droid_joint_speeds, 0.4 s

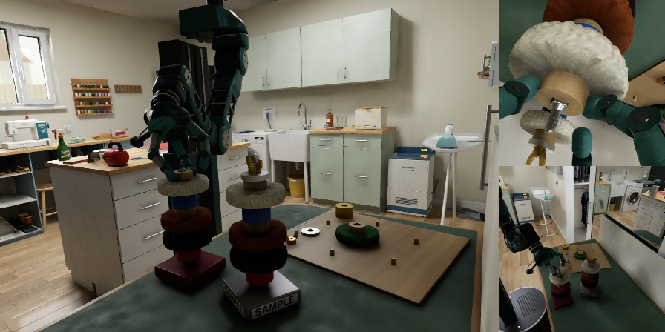R joints 84 35 102 5 -89 -138, 219 -531 229, 52 -17 -84, 35 94 3, 39, tips 0 -49 153, 7 4 151, -24 14 152. Torso joints 739. Base. Camera 585 -1089 352, -38 91 -18, 92 38 -5

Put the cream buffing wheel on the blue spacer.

[0.01, 0.00, -0.01, 0.01, 0.00, 0.00, 0.68, 0.000, -0.067, 0.003, 0.022, 0.011, 0.015, 0.000, 0.000, 0.000, 0.000, 0.000, 0.000, 0.000]
